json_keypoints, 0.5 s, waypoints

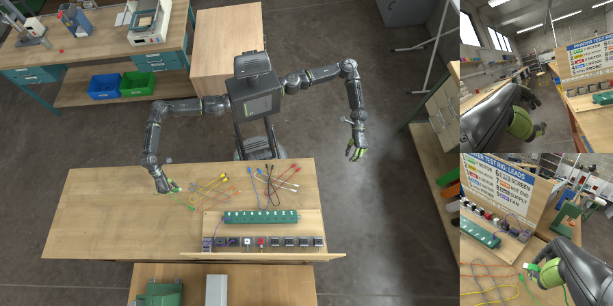R 423 -557 275, 4 31 -95, 99 -14 0, 3, tips 16 34 124, 16 58 126, 6 45 62, -10 43 56, -22 42 51. L 501 381 228, 43 -45 -78, -88 0 -48, 34, tips 15 -22 124, 24 -71 125, 6 -71 125, -10 -40 66, -21 -39 59. Base. Camera 929 -197 1492, -46 -2 -89, 24 96 -15
{"right": {"points": [418.2, -593.6, 389.4, 411.4, -555.3, 275.3, 434.3, -558.4, 275.2], "thumb": [16.2, 33.5, 124.2], "index": [15.7, 58.2, 125.7], "middle": [6.4, 45.1, 62.5], "ring": [-10.1, 43.1, 56.1], "little": [-21.6, 41.6, 51.4]}, "left": {"points": [449.2, 434.9, 322.1, 477.0, 380.7, 215.2, 524.5, 380.7, 241.2], "thumb": [15.2, -22.2, 124.1], "index": [23.6, -71.1, 125.4], "middle": [5.9, -71.5, 125.2], "ring": [-9.7, -40.4, 65.9], "little": [-21.5, -39.3, 59.1]}, "base": [0.0, 0.0, 0.000]}

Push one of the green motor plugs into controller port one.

{"right": {"points": [409.1, -555.3, 514.2, 397.2, -541.9, 395.2, 417.1, -539.8, 395.1], "thumb": [18.5, 44.5, 121.3], "index": [17.9, 46.3, 121.8], "middle": [6.3, 45.1, 63.3], "ring": [-10.4, 42.6, 56.5], "little": [-21.6, 41.6, 50.4]}, "left": {"points": [449.4, 434.6, 322.1, 477.2, 380.5, 215.2, 524.6, 380.5, 241.2], "thumb": [15.4, -22.2, 124.1], "index": [23.5, -70.5, 124.9], "ring": [-9.7, -40.5, 65.6], "little": [-21.3, -39.3, 59.2]}, "base": [-0.1, 0.0, 0.000]}
